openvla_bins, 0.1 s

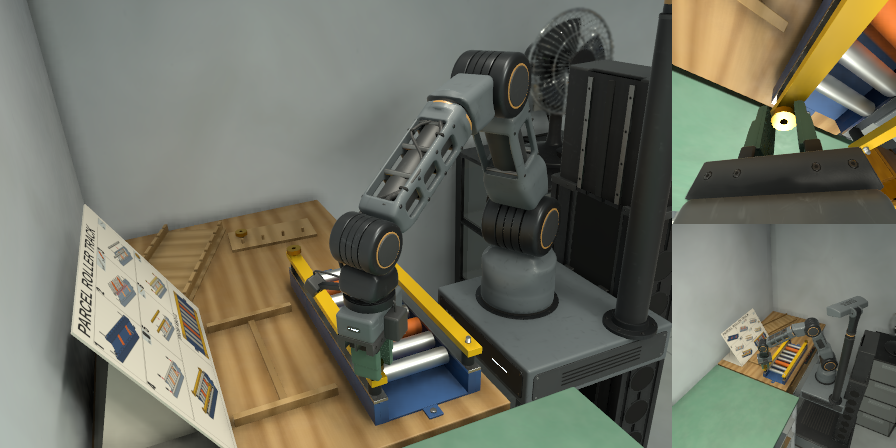R 53 193 809, 8 90 43, 49 -41 77, 27. Base. Camera 616, -8 -91 -42

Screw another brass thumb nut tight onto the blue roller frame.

128 128 128 129 138 132 0 128 128 128
